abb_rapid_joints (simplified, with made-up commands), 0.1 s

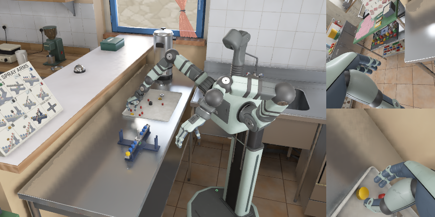R joints 144 44 -27 95 7 5 -12, 442 -589 52, 0 0 -100, 73 -68 0, 32, tips 13 17 105, 20 61 106, 5 62 105, -8 34 56. L joints 167 39 38 103 60 -24 -34, 493 267 355, 0 0 -100, -100 0 0, 81, tips 13 10 103, 18 -89 104, 3 -89 105, -11 -90 102. Torso joints 730. Base. Camera 975 1039 1005, -38 -79 -49, -90 43 0
T_ROB_R: MoveAbsJ [144.0,44.3,-27.3,95.0,6.8,5.3,-12.5], v10, fine, tool0;
T_ROB_R: g_MoveTo 32.1;
T_ROB_R: Set_thumb [12.9,17.0,104.8];
T_ROB_R: Set_index [19.8,61.4,105.6];
T_ROB_R: Set_middle [5.3,61.9,105.0];
T_ROB_R: Set_ring [-8.2,33.7,55.6];
T_ROB_L: MoveAbsJ [166.7,38.7,38.0,102.6,59.6,-24.1,-33.6], v10, fine, tool0;
T_ROB_L: g_MoveTo 80.6;
T_ROB_L: Set_thumb [12.6,10.3,103.3];
T_ROB_L: Set_index [17.8,-89.0,104.3];
T_ROB_L: Set_middle [3.4,-89.5,105.3];
T_ROB_L: Set_ring [-10.6,-90.1,102.1];
Set_torso [729.6];
Set_base [0.0,0.0,0.0];

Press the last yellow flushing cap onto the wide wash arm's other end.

T_ROB_R: MoveAbsJ [140.0,45.7,-25.1,93.8,6.2,7.4,-12.3], v200, fine, tool0;
T_ROB_R: g_MoveTo 31.7;
T_ROB_R: Set_thumb [12.9,18.4,104.8];
T_ROB_R: Set_index [19.8,59.9,105.6];
T_ROB_R: Set_middle [5.3,62.0,104.9];
T_ROB_R: Set_ring [-8.1,33.7,55.7];
